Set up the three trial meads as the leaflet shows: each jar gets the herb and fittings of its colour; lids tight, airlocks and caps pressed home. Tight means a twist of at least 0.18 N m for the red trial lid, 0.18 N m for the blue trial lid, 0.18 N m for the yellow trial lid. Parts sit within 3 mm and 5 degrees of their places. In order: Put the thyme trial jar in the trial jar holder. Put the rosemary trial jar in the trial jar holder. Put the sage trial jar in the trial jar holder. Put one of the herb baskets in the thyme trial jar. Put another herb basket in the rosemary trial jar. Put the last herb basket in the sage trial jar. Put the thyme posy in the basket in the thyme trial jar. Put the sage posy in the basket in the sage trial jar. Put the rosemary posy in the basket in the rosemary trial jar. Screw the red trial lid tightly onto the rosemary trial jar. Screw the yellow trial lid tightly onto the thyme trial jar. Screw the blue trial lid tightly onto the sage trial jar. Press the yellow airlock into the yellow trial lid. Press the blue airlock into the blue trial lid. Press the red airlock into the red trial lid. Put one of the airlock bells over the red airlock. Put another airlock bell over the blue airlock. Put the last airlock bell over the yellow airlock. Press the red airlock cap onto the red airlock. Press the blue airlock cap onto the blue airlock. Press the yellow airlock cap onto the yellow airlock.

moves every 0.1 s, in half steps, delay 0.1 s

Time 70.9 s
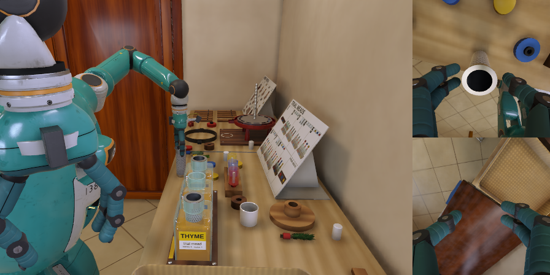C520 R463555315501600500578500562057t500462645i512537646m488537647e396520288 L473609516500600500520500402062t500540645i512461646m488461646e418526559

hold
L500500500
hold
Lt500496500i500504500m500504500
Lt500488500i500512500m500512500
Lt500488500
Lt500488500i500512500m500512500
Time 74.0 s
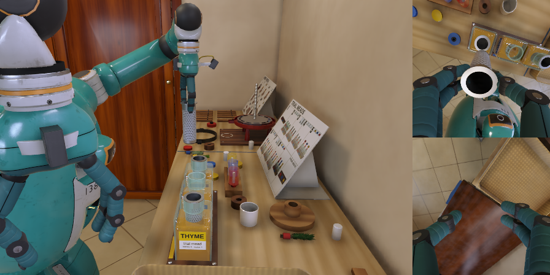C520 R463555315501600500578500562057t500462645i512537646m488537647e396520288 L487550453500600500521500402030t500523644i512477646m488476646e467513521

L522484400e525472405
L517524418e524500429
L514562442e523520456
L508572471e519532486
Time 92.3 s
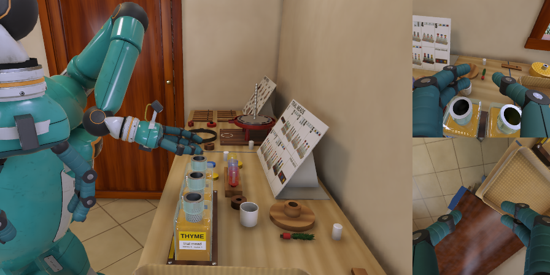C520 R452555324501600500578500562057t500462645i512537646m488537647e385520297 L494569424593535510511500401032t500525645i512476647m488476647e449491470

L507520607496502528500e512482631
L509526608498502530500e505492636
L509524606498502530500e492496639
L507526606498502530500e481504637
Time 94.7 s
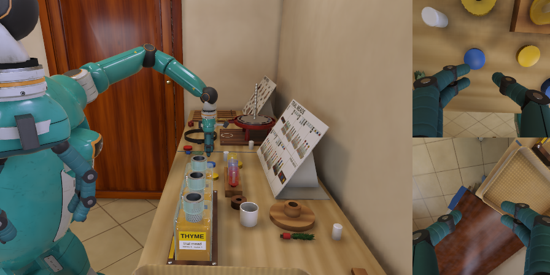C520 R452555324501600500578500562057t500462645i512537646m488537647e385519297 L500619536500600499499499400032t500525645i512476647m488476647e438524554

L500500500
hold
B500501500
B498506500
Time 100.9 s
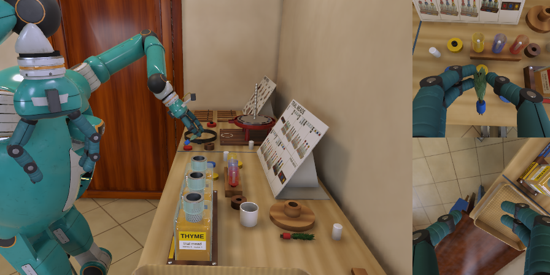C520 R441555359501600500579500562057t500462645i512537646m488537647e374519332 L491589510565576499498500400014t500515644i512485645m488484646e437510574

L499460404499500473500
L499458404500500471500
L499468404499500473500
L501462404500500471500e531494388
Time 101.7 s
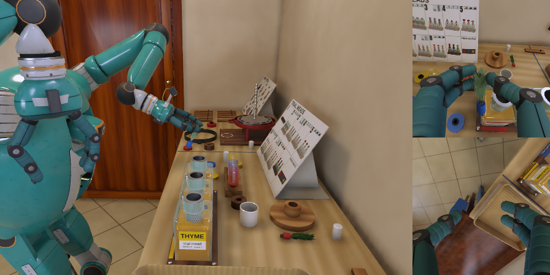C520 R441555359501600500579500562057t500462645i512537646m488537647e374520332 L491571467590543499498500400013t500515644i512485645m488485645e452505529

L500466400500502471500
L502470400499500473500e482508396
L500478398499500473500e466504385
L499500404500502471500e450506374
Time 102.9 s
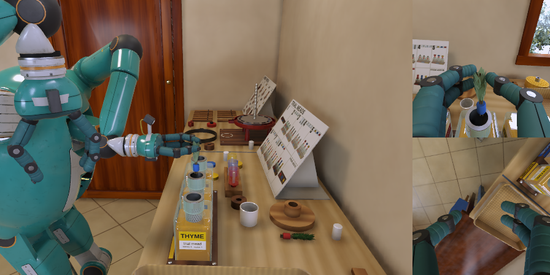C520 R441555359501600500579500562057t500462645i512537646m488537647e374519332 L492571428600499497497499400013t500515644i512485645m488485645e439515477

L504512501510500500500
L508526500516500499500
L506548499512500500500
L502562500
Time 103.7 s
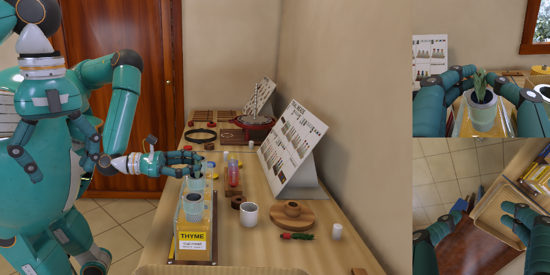C520 R441555359501600500579500562057t500462645i512537646m488537647e374519332 L493585428600500497498508400013t500515644i512485645m488485645e440525473

hold
hold
hold
R518492504500518500500t500508500i500492500m500491500 L500500500t500485493i500510496m500512495
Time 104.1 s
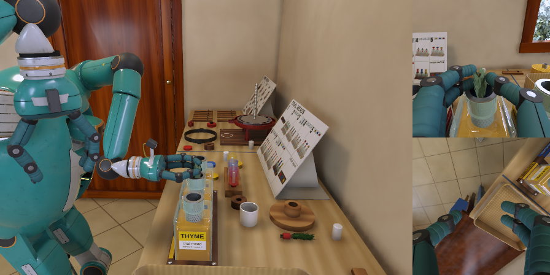C520 R441555359501600500579500562057t500462645i512537646m488537647e374519332 L493587428600500497497508400013t500515644i512485645m488485645e440527472

R537490509500540502500t500512500i500488500m500488500 Lt500499500i500501500m500501500
R564514515500558502500t500512500i500488500m500488500 Lt500501500i500499500m500499500
R584542521500568502500t500503499i500498500m500497499 Lt500502500i500498500m500498500
R591556522499572504500t500514496i500490498m500489497 Lt500503499i500496500m500497500
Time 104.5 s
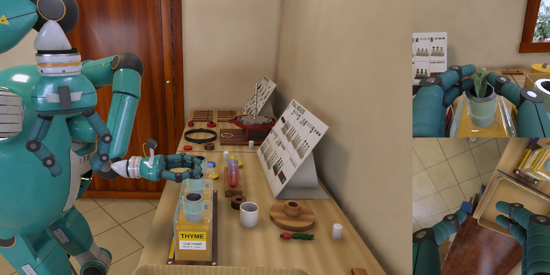C520 R448555361500600499592501539038t500472645i512527646m488528647e383519332 L493587428600500497497508400017t500517645i512484646m488483646e440527472

R591558522500572502500t500502500i500499500m500498500 L500496500498500500500t500505500i500494500m500495500
R591560522500574502500t500513497i500490498m500489498 L500472500491496504500t500506501i500494501m500495501
R589560522500576502500t500497502i500500501m500501501 L499446504485492511500t500505501
R589560522500576500500t500506499i500494499m500495499e580518526 L493430525488488518500
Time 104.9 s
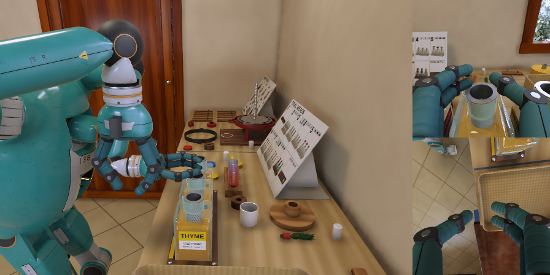C520 R470569366496600500598504479022t500481643i512521645m488520645e408525336 L493583428600502499499503400028t500522645i512478646m488478646e440522475

R590562520502574500500t500494502i500503501m500504501e574520529 L483428552495482525500m500498500
R590560520502574500500m500503501e571524533 L477440575498480528500
R589562522502574500500 L472456590498480530500t500501500m500499500
R589564522502574498500 L470466596496480530500
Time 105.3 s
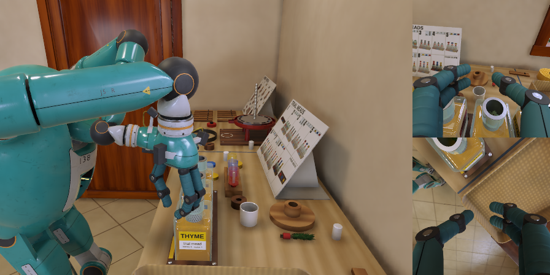C520 R487581370495600503576506435025t500479645i512521646m488521646e420528341 L489571438598518510510500400031t500524645i512477646m488476647e442509485

R588566520502574498500 L472472598494478529500
R584566519502574500500 L472476598494478529500e507456589
R578566518502572498500 L470478598494478529500
R555564513500562498500 L470478600492478529500
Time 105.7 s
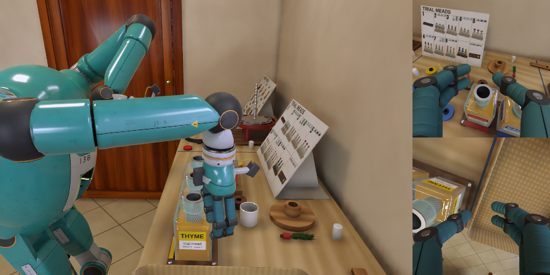C520 R506595375496600507530508405029t500476645i512522646m488522647e435536351 L483565459589540522524499403032t500525645i512477646m488476647e445498505

R529558506500546498500 L471480602492478529500
R512532500501524496500 L472480600490478529500
R502510498500508498500 L472480600490480529500e479484614
L471482602488480528500e470488620
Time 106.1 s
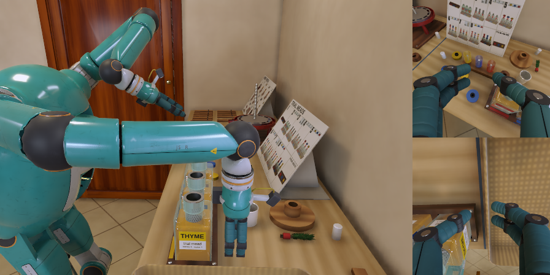C520 R514607377500600509496509400029t500476645i512522646m488522647e441542357 L476561481574559531539499408032t500525645i512477646m488476647e444493528

L472482600486478528500
L472480600487478526500
L472484600487480526500
L472484600485480525500
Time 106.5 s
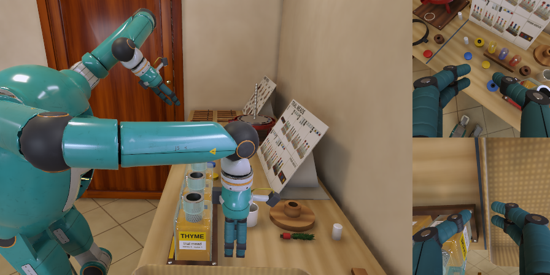C520 R514607377500600509496509400029t500476645i512522646m488522647e441542356 L469557503556576533552499415032t500525645i512477646m488476647e436492555

L472482600483480525500e429528610
L472482600483478523500e423530597
L472482598483478523500
L472484600481480523500
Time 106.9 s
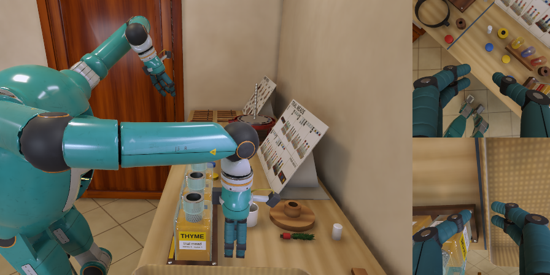C520 R514607377500600509496509400029t500476645i512522646m488522647e441542356 L462554525536589529565499424032t500525645i512477646m488476647e421498580

L474486601480480520500
L471486602480480520500
L471488602480480520500
L471492602478480518500
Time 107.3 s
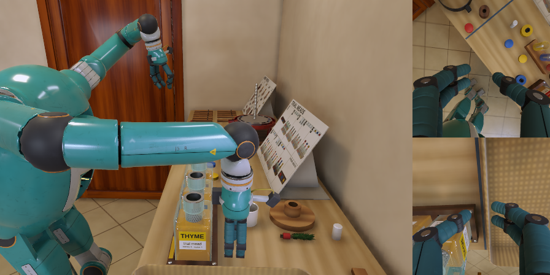C520 R514607377500600509496509400029t500476645i512522646m488522647e441542356 L454550550515598516577499436032t500525645i512477646m488476647e399513598

L472498596478482518500
L479514573483484515500
L489528543488488510500
L496522518493492505500
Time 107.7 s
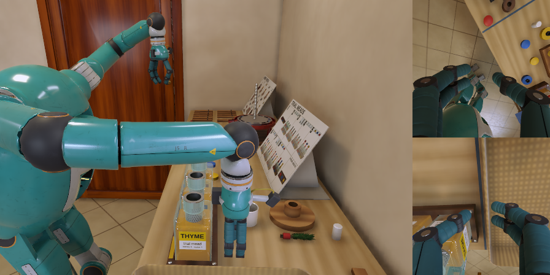C520 R514607377500600509496509400029t500476645i512522646m488522647e441542356 L448552567502600502584499446032t500525645i512477646m488476647e388521603

hold
hold
hold
L500500500
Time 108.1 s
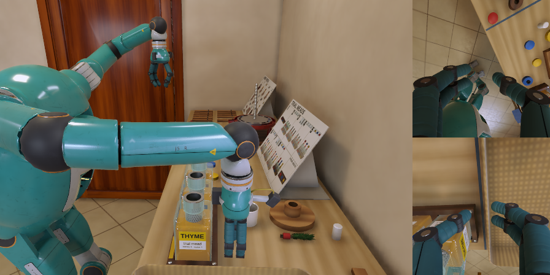C520 R514607377500600509496509400029t500476645i512522646m488522647e441542356 L448554569500600499585499448032t500525645i512477646m488476647e387521603

hold
B504503500
B511508500
B519515500
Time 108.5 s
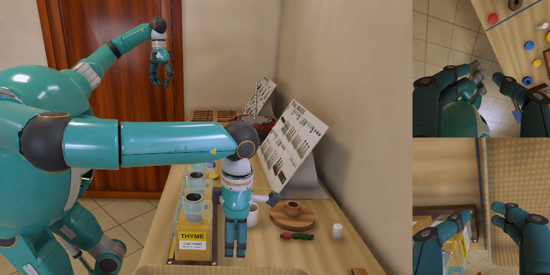C520 R514607377500600509496509400029t500476645i512522646m488522647e441542357 L449553569501600500585499448032t500525645i512477646m488476647e388521604

B526520500
B533525500
B538529501
B541532501
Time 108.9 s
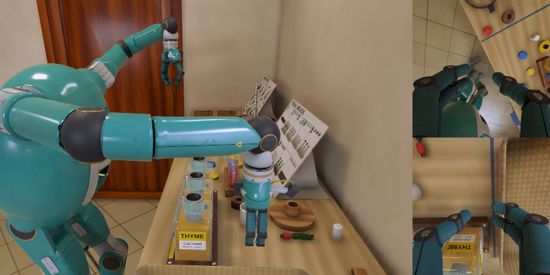C520 R527607387500600509496509400029t500476645i512522646m488522647e452542365 L461554578501600500585499448032t500525645i512477646m488476647e399521612

B544534500
B546535500
B545535500
B543534500
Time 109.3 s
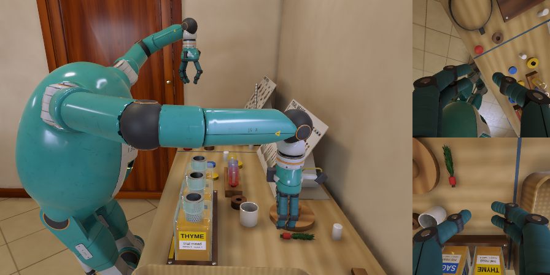C520 R550607403500600509496509400029t500476645i512522646m488522647e477542383 L484554595501600500586499448032t500525645i512477646m488476647e423521630

B541531500
B537528501
B531524501
B524519500
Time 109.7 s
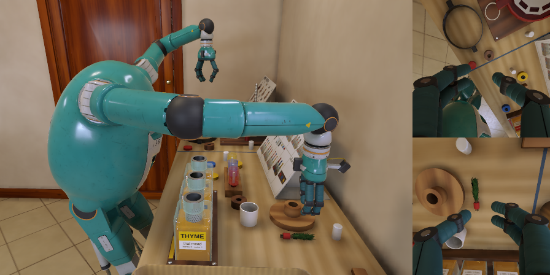C520 R565607415500600509496509400029t500476645i512522646m488522647e490542393 L499554607500600500586499448032t500525645i512477646m488476647e436521639

B517513500
R496498497 B509507500
hold
hold
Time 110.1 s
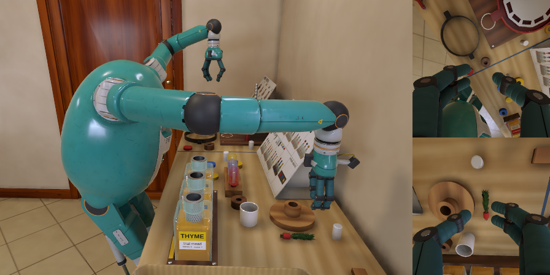C520 R572607420500600509496509400029t500476645i512522646m488522647e498542399 L506554611500600500586499448032t500525645i512477646m488476647e444521646

hold
hold
hold
hold
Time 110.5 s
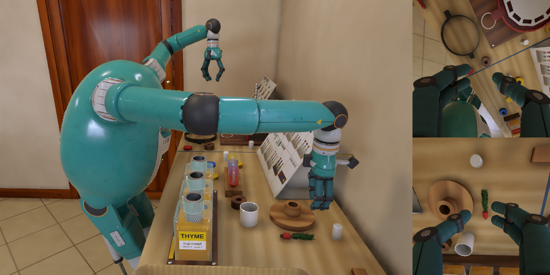C520 R571607419500600509496509400029t500476645i512522646m488522647e498542399 L505554611501600500586499448032t500525645i512477646m488476647e444521645

hold
R500528502
R501556506
R501562504
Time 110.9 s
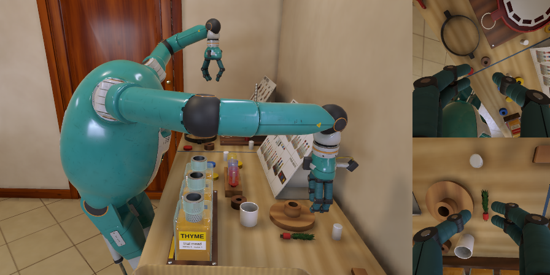C520 R571613420500600509496509400029t500476645i512522646m488522647e499545399 L505554611501600500586499448032t500525645i512477646m488476647e444521645

R502544500
R500524500
hold
R500500500
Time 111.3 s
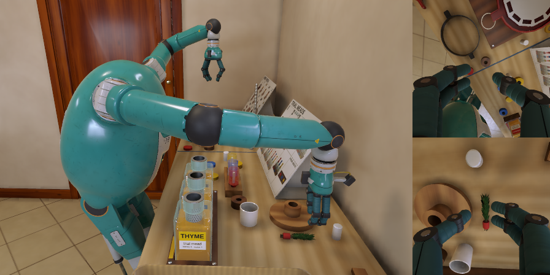C520 R571619420500600509496509400029t500476645i512522646m488522647e499549400 L505554611501600500586499448032t500525645i512477646m488476647e444521645

hold
R500504500
R504522499500498498500
R511544496
R509554498500498500500
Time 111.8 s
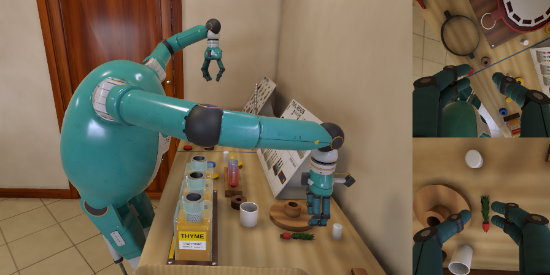C520 R572623420501600509497509400029t500476645i512522646m488522647e500551401 L505554611501600500586499448032t500525645i512477646m488476647e444521645

R504554501
R500542500
R500530498
R500518500
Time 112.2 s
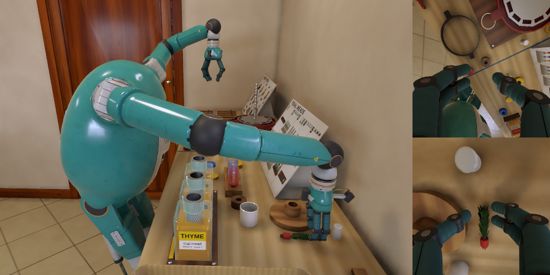C520 R573632420500600509497509400029t500476645i512522646m488522647e501556402 L505554611501600500586499448032t500525645i512477646m488476647e444521645

R500514500
hold
hold
hold
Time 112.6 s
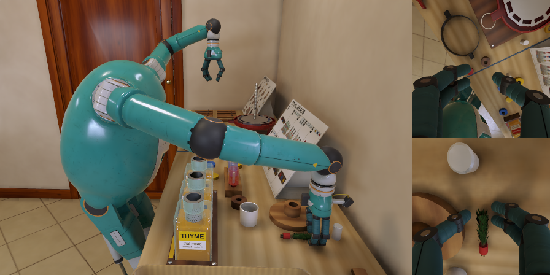C520 R573635420501600509497509400028t500476645i512522646m488522646e501557403 L505554611501600500586499448032t500525645i512477646m488476647e444521645

R500502500
R500504500
R500508502
R500500500
Rm500501501
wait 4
Rt500505500i500496500m500495500
Rt500511500i500489500m500488500
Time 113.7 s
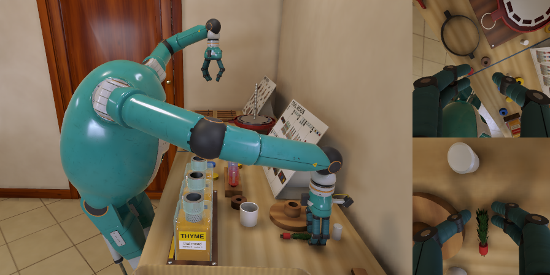C520 R573635420501600509497509400029t500476645i512523646m488522647e501557403 L505554611501600500586499448032t500525645i512477646m488476647e444521645

Rt500511500
Rt500504499i500497499m500497499
Rt500514493i500492496m500489495
Rt500524486i500485492m500480490
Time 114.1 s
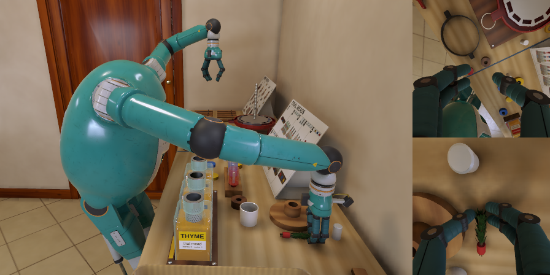C520 R573635420501600509497509400015t500483646i512514646m488517648e501557403 L505554611501600500586499448032t500525645i512477646m488476647e444521645

R500494500t500528484i500482491m500476488
R500468500t500528485i500481492m500474488
R498438500498500498500t500521490i500488496m500478491
R492414500498498489500t500514494i500501502
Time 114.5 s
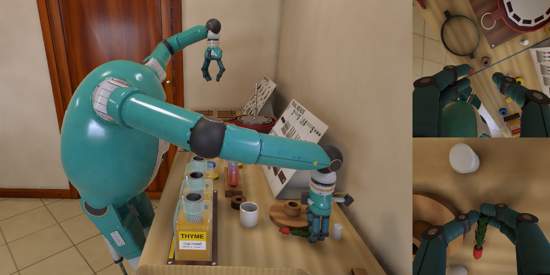C520 R573630420501600509497509400003t500490642i512503641m488517646e500554401 L505554611501600500586499448032t500525645i512477646m488476647e444521645

R485402495498494479500i500503502m500476490
R469412483498492467500t500516492i500501501m500475489
R454426474500492459500t500519490i500498499m500473488
R447436459501490455500t500522487i500495498m500471486e378446418
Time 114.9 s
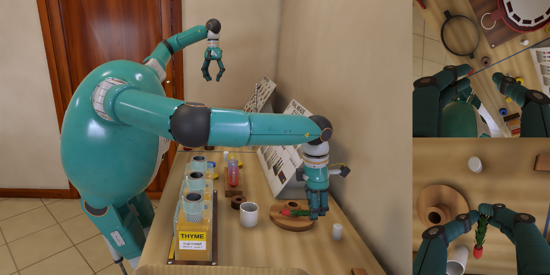C520 R568611417520598507503507400004t500489643i512504642m488517646e483543385 L505554611501600500586499448032t500525645i512477646m488476647e444521645

R451436439500488451500t500523487m500470485e369440433
R456438426502488447500t500524486i500493497m500468484
R459438420505488446500i500494498
R453438431504488448500
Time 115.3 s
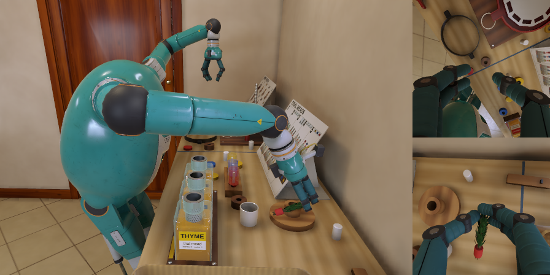C520 R560598406550586510512505401003t500490643i512503642m488517646e461533375 L505554611501600500586499448032t500525645i512477646m488476647e444521645

R442428456505488446500
R429428490507490444500
R422434521509490445500t500522487i500496498
R421438539511488447500
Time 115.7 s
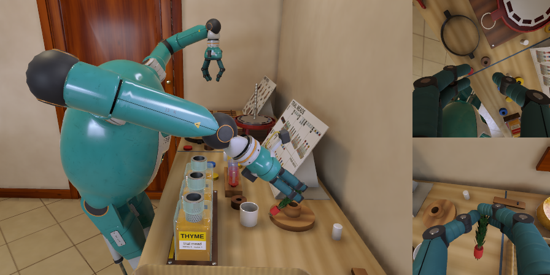C520 R546581397582554520522501403003t500490643i512503642m488517646e428515376 L505554611501600500586499448032t500525645i512477646m488476647e444521645

R422440541513490447500t500522488i500497499
R425438528515490446500
R427434506515488446500
R444462497513490458500
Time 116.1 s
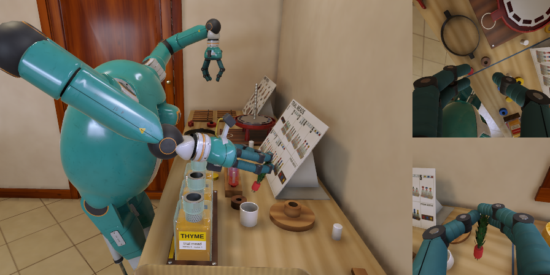C520 R531568403594522528528500404003t500490643i512503642m488517646e418509382 L505554611501600500586499448032t500525645i512477646m488476647e444521645

R470514496509494477500
R492534498t500521488i500498499
R500520500500498498500t500518491i500500501m500471486
Rt500513494i500505502m500474488
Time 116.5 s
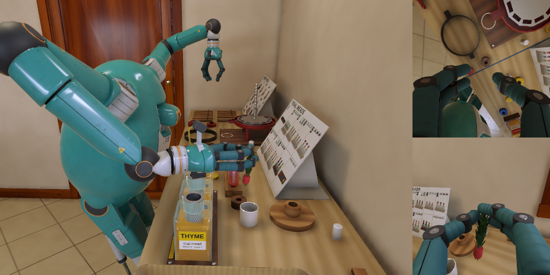C520 R523566403595501532532500405003t500490643i512503642m488517646e417510381 L505554611501600500586499448032t500525645i512477646m488476647e444521645

hold
Rt500513494m500475489
R502500498i500504502 B499501500
B497505500
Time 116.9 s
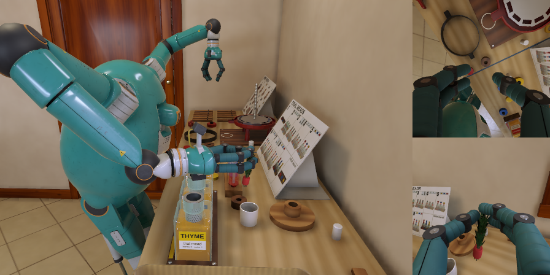C520 R523567403594500533533500406004t500489644i512504643m488517646e418510381 L505554611501600500586499448032t500525645i512477646m488476647e444521645

B493511500
B490517500
B487521500
B484525500
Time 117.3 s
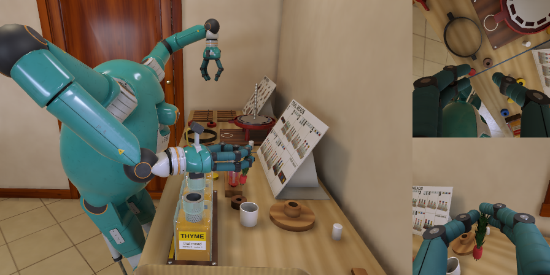C520 R520567408594500533533500406005t500489644i512505644m488517646e414510387 L502554616501600500586499448032t500525645i512477646m488476647e440521652

B481529500
B480532500
Rt500512495 B479534499
B478535499
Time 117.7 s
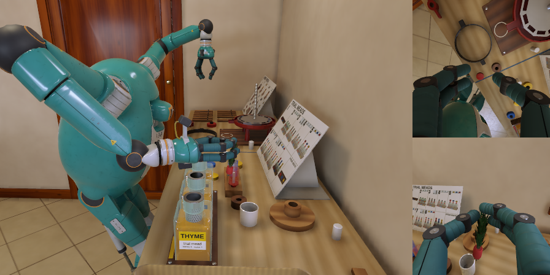C520 R513567419594500533533500406005t500489644i512505644m488517646e408510397 L495554627501600500586499448032t500525645i512477646m488476647e434521662

B477536500
B477536500
Rt500513494i500504502m500477490 B478535500
B479534500
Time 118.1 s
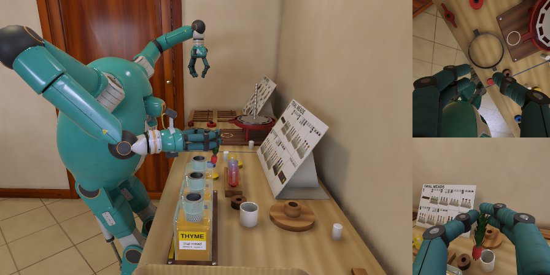C520 R503566435595500533533500405005t500488644i512506644m488516646e398510413 L485554644501600500586499448032t500525645i512477646m488476647e424521678

Rt500512494 B481531500
Rm500478490 B483527500
B485523500
B488519500
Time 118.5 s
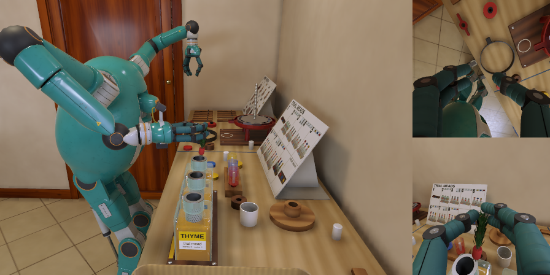C520 R494566451595500533533500405007t500488644i512508645m488516646e388510430 L476554659501600500586499448032t500525645i512477646m488476647e415521694

Rt500512495i500501500 B491514500
B494509500
B497504500
hold
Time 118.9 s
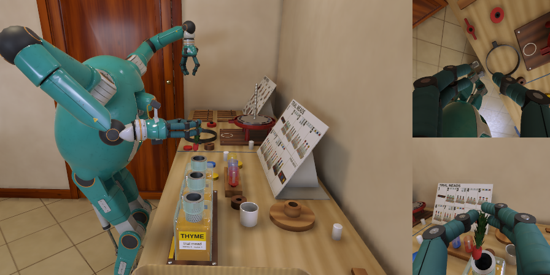C520 R491566456595500533533500405007t500488644i512508645m488516646e386510434 L473554664501600500586499448032t500525645i512477646m488476647e412521699

hold
hold
hold
hold
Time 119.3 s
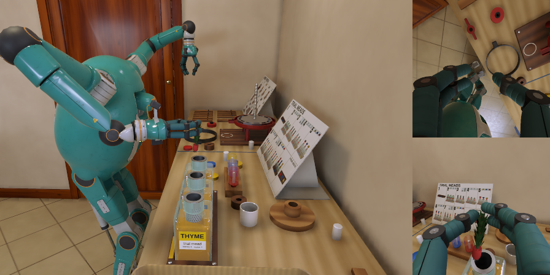C520 R491567456595500533533500405007t500488645i512508645m488516646e386510434 L473554664501600500586499448032t500525645i512477646m488476647e412521699

hold
hold
R508510500487500495500
R514528501475500491500
